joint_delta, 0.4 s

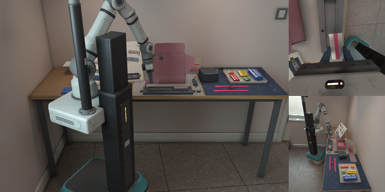R joints 112 29 121 -10 24 42, -131 -423 101, -10 -6 -99, -57 82 1, 40. Torso joints 490. Base. Camera -932 1063 839, 44 -77 -45, -87 -49 -1

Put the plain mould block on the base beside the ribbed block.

R542606319522571500490 B500500500
